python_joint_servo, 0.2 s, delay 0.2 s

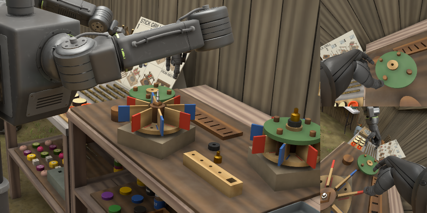R joints 105 29 -111 88 124 -39 -20, 551 -6 214, -7 11 -99, 41 91 7, 36, tips 12 6 104, 13 72 105, 6 36 63, -8 34 55, -18 33 50. L joints 109 54 -121 105 65 -43 76, 580 213 172, 3 -25 -97, -100 -10 0, 36, tips 13 -6 105, 13 -73 105, 6 -37 62, -8 -34 55, -17 -33 50. Torso joints 713. Base. Camera -557 -1137 705, 64 68 -36, 74 -68 3
right.servo_j([1.840, 0.509, -1.937, 1.535, 2.157, -0.681, -0.346])
right.gripper.move(0.036)
right.move_thumb(0.012, 0.006, 0.104)
right.move_index(0.013, 0.072, 0.105)
right.move_middle(0.006, 0.036, 0.063)
right.move_ring(-0.008, 0.034, 0.055)
right.move_little(-0.018, 0.033, 0.050)
left.servo_j([1.910, 0.942, -2.118, 1.839, 1.135, -0.744, 1.323])
left.gripper.move(0.036)
left.move_thumb(0.013, -0.006, 0.105)
left.move_index(0.013, -0.073, 0.105)
left.move_middle(0.006, -0.037, 0.062)
left.move_ring(-0.008, -0.034, 0.055)
left.move_little(-0.017, -0.033, 0.050)
torso.move(0.713)
base.move(0.000, 0.000, 0.000)

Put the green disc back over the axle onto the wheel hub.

right.servo_j([2.040, 0.213, -2.309, 1.441, 2.036, -0.364, 0.499])
right.move_middle(0.005, 0.036, 0.062)
right.move_ring(-0.008, 0.034, 0.056)
left.servo_j([1.782, 0.918, -2.152, 1.749, 0.927, -0.729, 1.605])
left.move_thumb(0.013, -0.007, 0.105)
torso.move(0.712)
base.move(0.000, 0.000, 0.001)
